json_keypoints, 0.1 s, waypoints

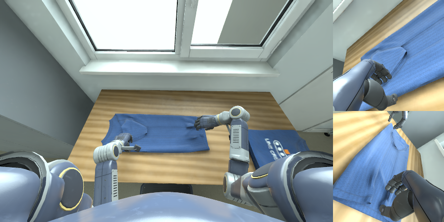R 403 -227 872, 15 -1 -99, 8 100 1, 38, tips 15 21 124, 21 74 126, 4 74 126, -12 74 122, -28 76 109. L 296 213 873, -9 0 -100, -99 -8 9, 38, tips 15 -21 124, 21 -74 126, 4 -73 125, -12 -74 122, -28 -75 109. Base. Head 0 56. Camera 103 -1 1518, 56 0 -83, 0 -100 0
{"right": {"points": [385.1, -226.7, 990.4, 400.3, -256.3, 871.5, 404.9, -198.4, 871.9], "thumb": [14.9, 20.6, 124.3], "index": [20.8, 73.6, 125.6], "middle": [4.2, 73.7, 125.6], "ring": [-12.5, 74.0, 121.7], "little": [-27.8, 75.8, 108.9]}, "left": {"points": [307.3, 213.4, 992.1, 267.4, 211.2, 875.3, 324.9, 215.7, 869.9], "thumb": [15.2, -20.5, 124.2], "index": [21.0, -73.7, 125.6], "middle": [3.7, -73.2, 125.3], "ring": [-12.2, -73.6, 121.7], "little": [-27.9, -75.5, 109.3]}, "base": [0.0, 0.0, 0.000], "head": [0.000, 0.976]}

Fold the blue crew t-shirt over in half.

{"right": {"points": [367.5, -226.0, 996.4, 378.2, -255.1, 876.9, 382.0, -197.5, 877.2], "thumb": [15.0, 20.3, 124.3], "index": [20.8, 73.7, 125.5], "middle": [4.3, 73.1, 125.5], "ring": [-12.4, 74.1, 121.7], "little": [-27.7, 76.0, 108.9]}, "left": {"points": [313.0, 202.1, 997.2, 274.6, 201.1, 879.9, 332.2, 203.1, 875.3], "thumb": [15.3, -20.2, 124.2], "index": [20.9, -73.8, 125.6], "middle": [3.7, -73.3, 125.2], "ring": [-12.1, -73.7, 121.6], "little": [-27.9, -75.7, 109.3]}, "base": [-0.3, 0.1, 0.000], "head": [-0.003, 0.975]}
